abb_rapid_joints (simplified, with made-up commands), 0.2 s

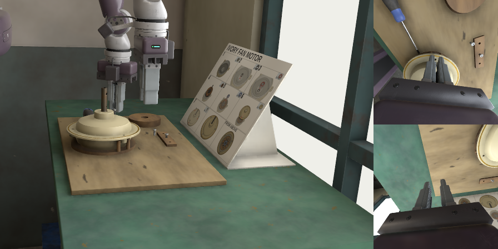R joints 8 43 -4 120 0 21 -8, 424 -240 1014, 1 0 -100, 0 100 0, 24. L joints -18 32 49 79 0 20 -102, 410 79 913, -1 1 -100, 87 -50 -2, 9. Torso joints 836. Base. Camera 199 -1208 1238, 29 92 -27, 96 -29 6
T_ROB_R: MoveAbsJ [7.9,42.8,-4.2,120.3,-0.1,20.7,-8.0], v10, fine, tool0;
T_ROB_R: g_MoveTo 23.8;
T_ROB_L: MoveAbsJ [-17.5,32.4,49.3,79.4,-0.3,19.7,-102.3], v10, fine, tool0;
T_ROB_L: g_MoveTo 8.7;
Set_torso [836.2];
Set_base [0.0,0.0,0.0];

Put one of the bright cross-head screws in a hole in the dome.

T_ROB_L: MoveAbsJ [-17.3,33.3,49.5,78.8,-0.4,19.1,-102.4], v30, fine, tool0;
T_ROB_L: g_MoveTo 0.2;
